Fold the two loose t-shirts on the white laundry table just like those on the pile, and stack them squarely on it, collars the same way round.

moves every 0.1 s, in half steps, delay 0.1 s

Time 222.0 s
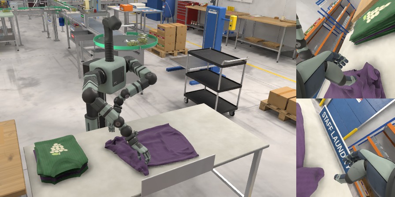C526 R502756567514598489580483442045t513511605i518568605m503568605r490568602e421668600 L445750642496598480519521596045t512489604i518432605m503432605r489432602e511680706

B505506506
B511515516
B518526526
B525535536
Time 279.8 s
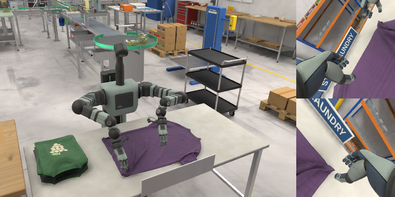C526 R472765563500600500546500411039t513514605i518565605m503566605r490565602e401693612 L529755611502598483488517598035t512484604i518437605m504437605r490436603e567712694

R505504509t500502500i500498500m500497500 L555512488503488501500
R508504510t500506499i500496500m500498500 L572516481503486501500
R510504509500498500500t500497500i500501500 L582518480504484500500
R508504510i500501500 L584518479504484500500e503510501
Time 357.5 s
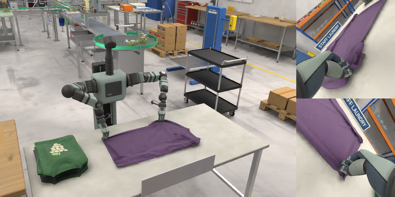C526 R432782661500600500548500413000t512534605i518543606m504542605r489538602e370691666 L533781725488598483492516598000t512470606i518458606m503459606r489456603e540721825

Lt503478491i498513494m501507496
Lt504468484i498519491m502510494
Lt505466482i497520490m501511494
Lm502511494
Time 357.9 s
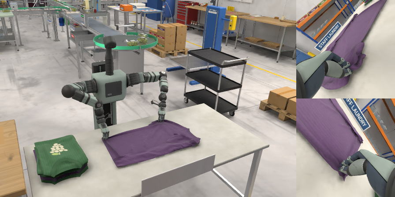C526 R432782661500600500548500413000t512534605i518543606m504542605r489538602e370691666 L533781725488598483492516598000t511468605i519460605m503459606r489461602e540721825

hold
L498502501i497518490
hold
hold
hold
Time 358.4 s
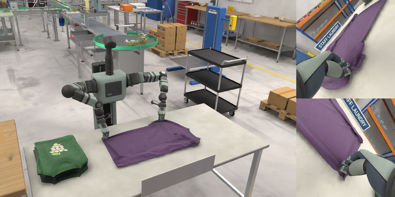C526 R432782661500600500548500413000t512534605i518543606m504542605r489538602e370691666 L533781725488598483492516598000t510467605i518461605m503459606r489462602e540721825

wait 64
R498494501 L498488501503500501500
R499486498503500501500 L499474498504498500500
R500476494e491490505 L503456490506496500500
R501468491503500501500e488488507 L507444485509496501500
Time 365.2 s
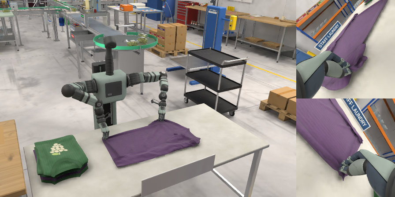C526 R433780660499600501548501413000t512534605i518543606m504542605r489538602e370690667 L533778725487598485491514599000t510467605i518461605m503459606r489462602e540720825

R504466488505500502500 L509440479511494500500
R505468485505500502500 L512444474510492498500
R507470480505502502500 L516446468510492498500
R507474480505500502500 L518450463510494498500
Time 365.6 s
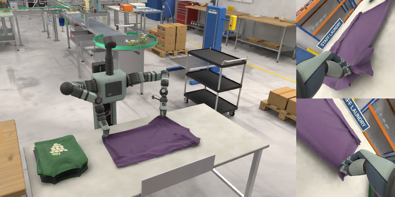C526 R434774657498600504548505413000t512534605i518543606m504542605r489538602e368687668 L535766720488599492486507599000t510466605i518461605m503459606r489462602e544714817

R509478478505500502500 L518458457511494496500
R510482475505500502500 L520466452511492496500
R511486472505500502500 L522474449509492496500e511458426
R513490472505500502500 L525480448509492496500
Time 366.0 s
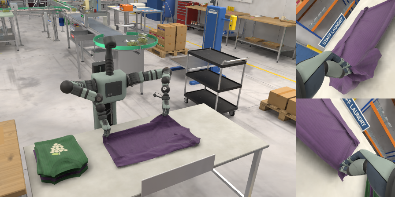C526 R436770652496600508548509413000t512535605i518543606m504542605r489538602e367685669 L540758711490599499481499598000t510466605i518461605m503459606r489462602e548703804

R513494472505500502500 L525486448509492496500
R513496472503500503500 L525488446509492495500
R511498472503500503500 L525494446511492494500
R511500472505500502500 L526500445511492496500
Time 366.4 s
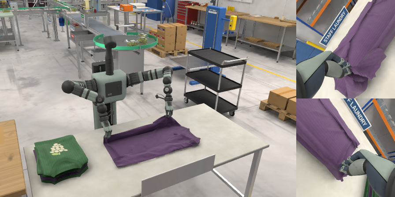C526 R439768646494599511548513413000t512535605i518543606m504543605r489538602e370684669 L545755699493600505475493597000t510466604i518461604m503459606r489462602e549696789

R510504471505500502500 L525510446511492496500
R513508472505500502500 L525518446509494496500
R512514474505500502500 L522526451510494498500
R510516475506500504500 L521532454510492498500
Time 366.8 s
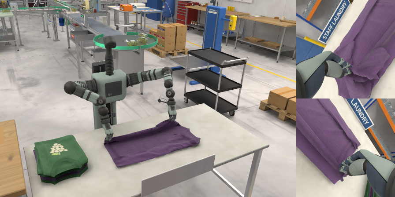C526 R442770640492598515548517414000t512535605i518543606m504543605r489538602e374685668 L551758688494599513470485594000t510466604i518461604m503459606r489462602e546691773

R508520476506500504500 L518538457511494500500
R507524480505500502500 L516542464509494501500
R505522485505500502500 L510538475507496502500
R503516490 L505528485504498500500
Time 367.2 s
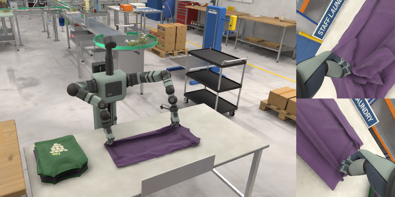C526 R444775635489597520547523415000t512535605i518543606m504543605r489538602e379688666 L555767679492597521466478591000t510466604i518461604m503459606r489462602e542693758

L502514495
R499502503500500500500
L497498503500498500500
hold
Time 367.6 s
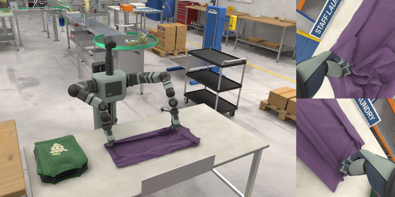C526 R444776634489597521547524415000t512535605i518544606m504543605r489538602e381689666 L555770678492597522466476591000t510466604i518461604m503459606r489462602e540695754

R498498501 L498500501500500500500
L499500503
hold
hold
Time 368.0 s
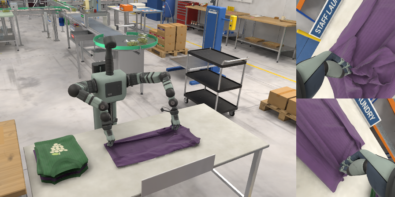C526 R444776634488597521547524415000t512535605i518544606m504543605r489538602e381689666 L555770678492597522466476591000t510466604i518461604m503459606r489462602e540695754

R496498501
hold
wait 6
L500498496
R500500500 L505498490
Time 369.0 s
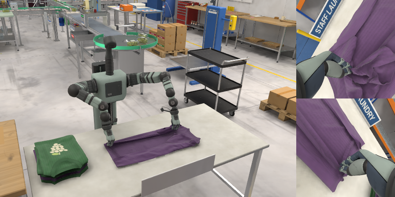C526 R444776634489597521547524415000t512535605i518544606m504543605r489538602e381689666 L555770678492597522466476591000t510466604i518461604m503459606r489462602e540695754

R501500497 L509500484
R500502496 L513500478
R499502496 L515498477
R499502498 L513498478
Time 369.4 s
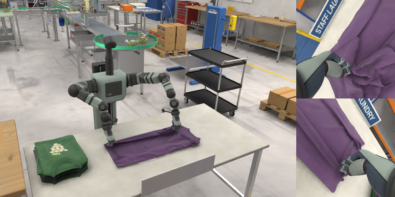C526 R444776633488597521547524415000t512535605i518544606m504543605r489538602e382689666 L557770674492597522466476591000t510466604i518461604m503459606r489462602e538696749

R500502500 L508498482
R500500500 L506498487
hold
L500498500
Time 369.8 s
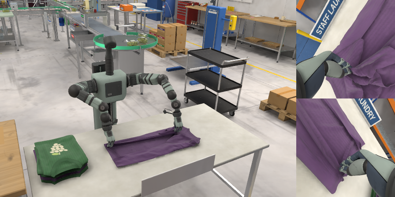C526 R445777633488597521547524415000t512535605i518544606m504543605r489538602e382690665 L560770670492597522466476591000t510466604i518461604m503459606r489462602e535697744

hold
hold
R498500501
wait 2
R498500501e503510497 L500500504
hold
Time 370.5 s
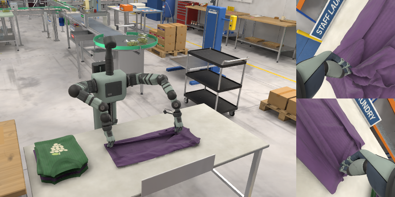C526 R445777632488597521547524415000t512535605i518544606m504543605r489538602e382690665 L560770669492597522466476591000t510466604i518461604m503459606r489462602e535698744

R499500503
L497498503
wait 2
L499498503
hold
R498500501 L500500500
R500500500495500498500 L502506495497500499500
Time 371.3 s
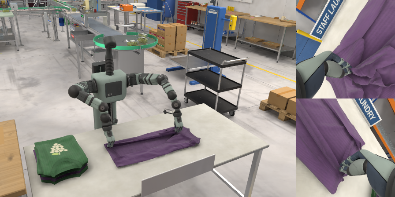C526 R445777633489597521547524415000t512535605i518544606m504543605r489538602e382691665 L560770670492597522466476591000t510466604i518461604m503459606r489462602e535698744

R500502500492500496500 L505510490495500498500
R500504500492500495500 L507510489
R500502500494500496500 L504506492497500499500
L501502497497500499500
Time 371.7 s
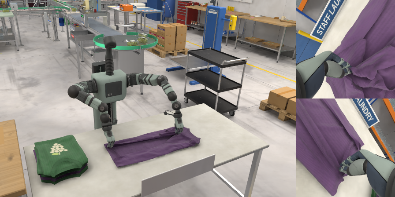C526 R445778632491598516548519414000t512535605i518543606m504543605r489538602e380691665 L561772668492598520465478591000t510466604i518461604m503459606r489462602e535699743

L499500503
hold
hold
hold
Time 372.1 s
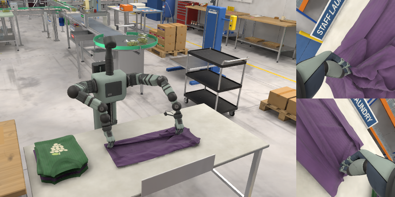C526 R445778632492598515548518414000t512535605i518543606m504543605r489538602e380691665 L562773667493598519465480592000t510466604i518461604m503459606r489462602e535700743

hold
R498500501497500497500t505531483i498480490 L500498500497500499500t507470484i497517491
R500500500494500496500t503521490i499489495m500498498r499506501 L500498500496500500500t505480490i498508495m501504496r500494501
R500500500492500496500t501499498i500506499m499510500r499515501 L500500500495500498500t503501498i500490501m500488501r499483502
R500498500492500496500t500483500i500516500m500518501r499524501 L500500500495500498500t503516500i500479501m500481499r500481501
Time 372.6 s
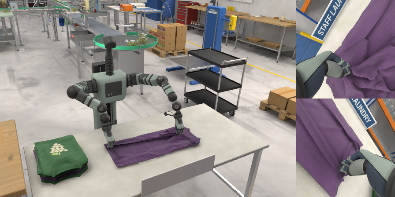C526 R445778631493599513548514413000t512535605i518544606m504544605r489541603e379691665 L562773667493598517465481592000t508466604i516460605m502457606r489459602e535700743

R500500500492500496500t500479500i500519499m500516500r500519499 L500500500495500498500t506520501i502480501m501483499r500483500
R500500500494500496500t500480500i500516499m500513500r501511499 L498498501495500498500t504519501i502481500m501487499r501492499
R500500500494500496500t500491500i500507500m500506500r501504499 L498498501495500498500t501509500i501492499m501494499r501493499
R500498500492500496500t500498500 L500498500495500498500t500502500i500497500m500498500
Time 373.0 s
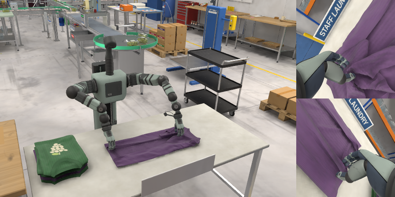C526 R446779631496600508548509413034t512516604i518563605m503561605r489562603e378692665 L562773666495599514465486592034t513484604i518438605m503438606r489441603e537700745

R500498500492500496500 L500500500495500498500
R500498500494500496500i500499500 L500500500495500498500
R498500501 L501500502496500500500i500501500
L499498503e502512499
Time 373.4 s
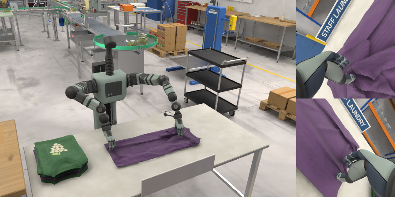C526 R446779630499600503548504413035t512516604i518563606m503563606r489563602e377692665 L563773665497599510465489593035t513484604i518437605m503437606r490437602e538700747

hold
hold
hold
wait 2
R501496502 L498496501
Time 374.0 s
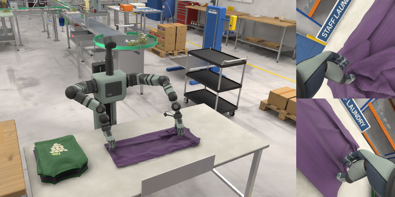C526 R446779630499600503548504413035t512516605i518563605m503563606r489563602e376693665 L563773665496599510465490593035t513484604i518437605m503437606r490437602e539701748

hold
hold
hold
R502500493495500498500 L501498497495500498500
R506498483490500495500 L507496489490500495500
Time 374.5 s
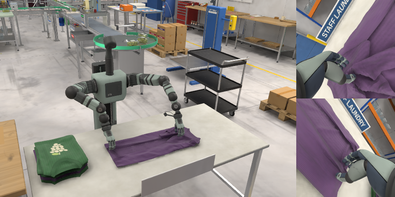C526 R446778630499600503548504413035t512516605i518563605m503563606r489563602e377692665 L563773665496599509465490593035t513484604i518437605m503437606r490437602e538701748

R511500472484500491500 L512492481483500494500
R516498464481500490500 L514486475480500493500
R518498461485500493500 L519478476483500494500
R518492463490500495500 L521470477487500494500
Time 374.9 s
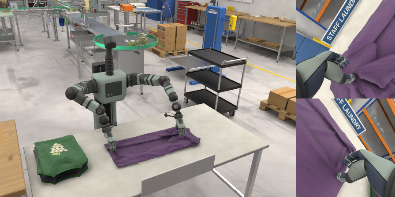C526 R448778624504600493548492413035t512516605i518563605m503563606r489563602e377694664 L565771661500600499464501593035t513484604i518437605m503437606r490437602e540702750

R514490469494500496500 L522462485490502495500
R510484475497498497500 L522456496490502497500
R505472485500490500500 L524456506493506498500
R501460491503482501500 L523458515495512498500
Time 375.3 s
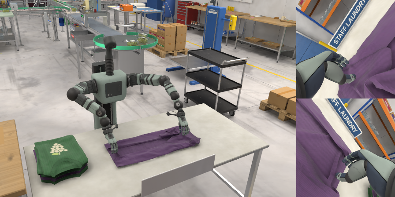C526 R452777617507599488548487414035t512516605i518563605m503563606r489563602e379695664 L570764657503600491465510593035t513484604i518437605m503437606r490437602e540701750

R498452494503480501500 L522464519495514498500
R499450496503484501500e485486506 L520468518496512500500
R497458499503488501500 L516476515498508501500
R498470501503492501500 L511482511500506500500
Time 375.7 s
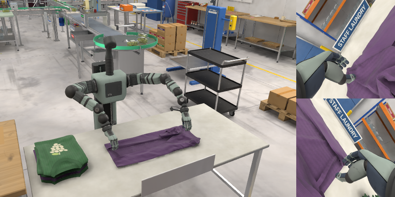C526 R452767615507599491559488420035t512516605i518563605m503563606r489563602e376691665 L575757660504599487474514596035t513484604i518437605m503437606r490437602e541699754

R498484501500496500500 L505492507499504498500
hold
hold
hold
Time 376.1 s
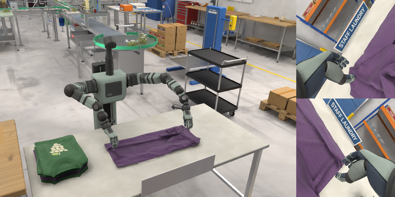C526 R452764615507599492562489422035t512516605i518563605m503563606r489563602e374690666 L577754661504599486477514596035t513484604i518437605m503437606r490437602e542698755

hold
hold
L496498501
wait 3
L485498510501506502500t500497500i500503500m500503500r500503500
L471500519503512501500t500493499m500503499
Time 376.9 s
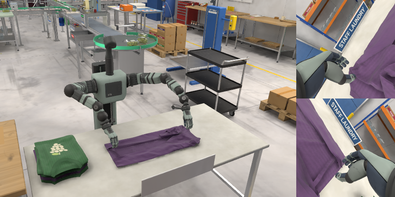C526 R452764615507599492562489422035t512516605i518563605m503563606r489563602e374690666 L577755661504599486477514596035t513484604i518437605m503437606r490437602e542698755

L458500531504518500500t500499500i500501500m500502500r500501500
L448500539506522500500t500497500i500502500m500502500r500501500
L445504540507524502500t500490498i500507499m500504499e512496532
L444506538507526502500t500499500i500502500m500501500e511500528
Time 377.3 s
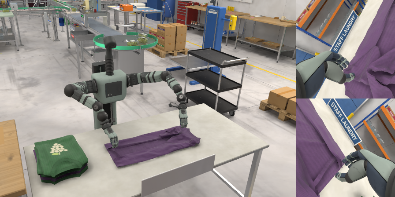C526 R452764615507599492562489422035t512516605i518563605m503563606r489563602e374690666 L568755667502599490490510599028t513480604i518440605m503440605r490439602e544696761

R498498501 L444510538509526501500t500502500i500499500e507500525
L443514541508526499500
L443524543508526499500
L446530539509526501500
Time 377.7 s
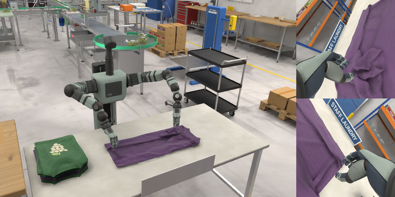C526 R452764615507599492562489422035t512516605i518563605m503563606r489563602e374690666 L556758676500600495509505599026t513480604i518441605m503441605r490440602e546695768

L458530531507520502500
L470524522504514500500
L483514513502508499500
hold
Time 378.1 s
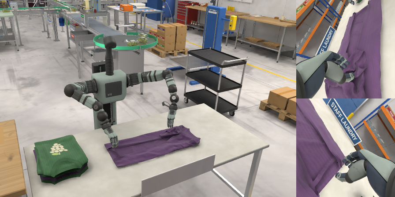C526 R452764615507599492562489422035t512516605i518563605m503563606r489563602e374690666 L548764681500600499522501597027t513480604i518441605m503441605r490440602e547696772

hold
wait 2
R497498516500492500500t500499500i500502500m500501500r500502500 L483494496502506499500t500503500i500498500m500497500r500498500
R497496533500484500500t500497500i500503500m500503500r500503500 L467490487502512499500t500506500i500494500m500494500r500495500
R496494551499474498500 L447484477502518499500t500506500m500494500r500494500
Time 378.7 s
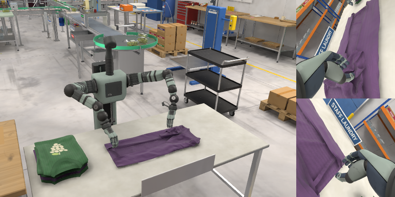C526 R452764616507599492564489424035t512516605i518563605m503563606r489563602e374689666 L547764681500600500525500597028t513481604i518440605m503440605r490440602e547696771

R496494563499466498500 L432482472504524499500r500496500
R494496570499464498500 L426482468503526497500
R494496570499464498500 L426486468503526497500
R495498572499464498500 L426488468504526499500
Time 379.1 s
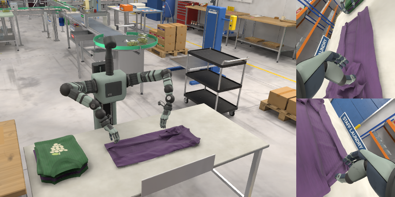C526 R452763628509599493579488439040t512513604i518566605m503566606r489565602e366689668 L534761675502600502540497592039t513486604i518435605m503435605r490434602e544692763

R497498572499464498500 L426490468504526499500e473496444
R497498572499464498500 L426492468502528499500
R497498572499462498500 L427496470502526499500
R497498572499462498500e478512504 L427496470503526497500
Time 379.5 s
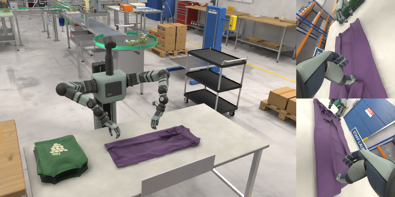C526 R451763643512599495592487462040t512513604i518566605m503566606r489566602e359689670 L519759668503600504557495582040t513487604i518435605m503434605r490434602e538690752

R496500570499464498500 L427498470503524497500
R496500570501464497500 L426502468503524497500
R496502570501464497500 L429504469503522497500
R497504572501464497500 L429508469503522497500
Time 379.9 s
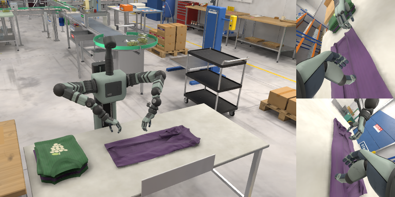C526 R450763658515599498598485488040t512513604i518566605m503566606r489566602e355691671 L503759661507600506571491570040t513487604i518435605m503434605r490434602e529689741

R497504572499464498500 L429510471502522495500
R499506571499464498500 L427512470502522495500
R498508569502464499500 L427512470502522495500
R498508569502464499500 L429516469503522497500
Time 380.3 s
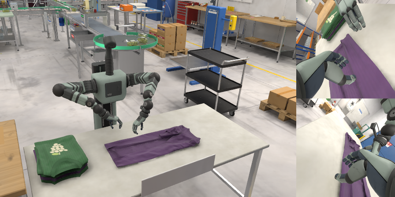C526 R450764673516599502598484514040t512513604i518566605m503566606r489566602e354691671 L488761655511599507581487558040t513487604i518435605m503434605r490434602e517689730

R497508567499464498500 L432518472503522497500
R498508556499470498500 L443516479503518497500
R499506543502478499500 L458512486500512496500
R500502523 L480504493499506498500
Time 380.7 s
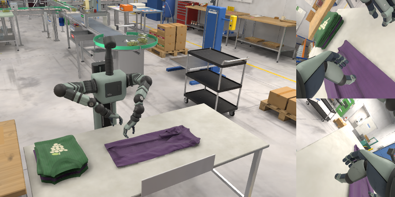C526 R449766686516598506591483538040t512513604i518566605m503566606r489566602e356691670 L474765648515599508588483544040t513487604i518435605m503434605r490434602e502693720

R502500510 L496500500
hold
hold
hold
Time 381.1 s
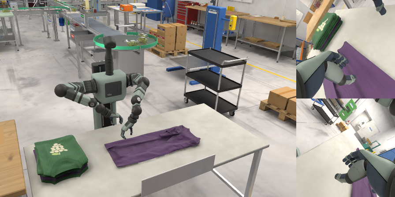C526 R449766689516598508589482542040t512513604i518566605m503566606r489566602e358691670 L471766647516598507589483542040t513487604i518435605m503434605r490434602e498694719

hold
L501498504
L504498505
hold
hold
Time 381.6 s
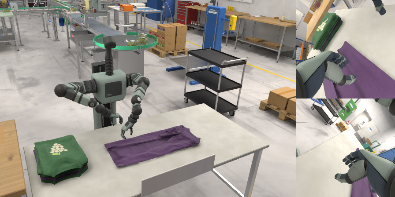C526 R449766689516598508589482541040t512513604i518566605m503566606r489566602e357691670 L471766647516598507589483542040t513487604i518435605m503434605r490434602e498694719

hold
B503498500
B510492500
B521483500
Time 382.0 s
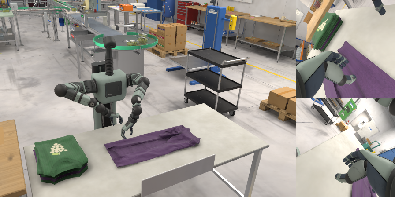C526 R449766688516598507589483542040t512513604i518566605m503566606r489566602e357691670 L471766647516599507589483542040t513487604i518435605m503434605r490434602e498694718

B531475499
B540468499
B546463499
B549460499
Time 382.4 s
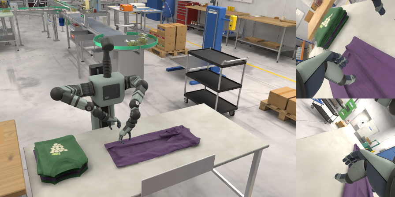C526 R446766670516598508589483541040t512513604i518566605m503566606r489566602e355691655 L468766629516599507589483542040t513487604i518435605m503434605r490434602e495695703

B549460498
B546463499
B541468499
B532474499
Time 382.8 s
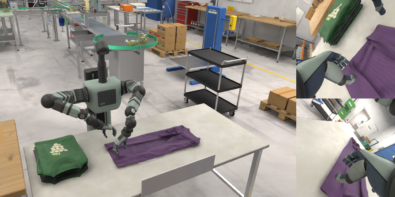C526 R441767644516598508590482541040t512513604i518566605m503566606r489566602e349691629 L463766602516598507589483541040t513487604i518435605m503434605r490434602e491694677

B523481499
B512490500
hold
hold
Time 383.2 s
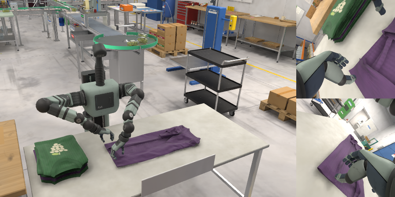C526 R439766633516598508590482541040t512513604i518566605m503566606r489566602e347691616 L461766591516598507589483541040t513487604i518435605m503434605r490434602e489694664

hold
hold
R499502496500500500500
hold
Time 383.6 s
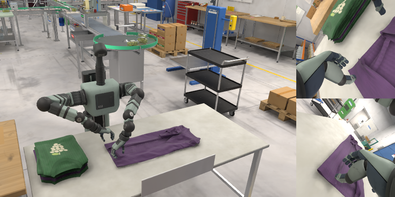C526 R439766634516598507590482541040t512513604i518566605m503566606r489566602e347691616 L461766593516599507589483541040t513487604i518435605m503434605r490434602e489694664

hold
hold
R500506504t500503500i500498500m500497500r500498500 L500506504t500498500i500502500m500502500r500502500
R497514503501500497500t501504500m500498500 L496516501t500497500m500501500r500503500
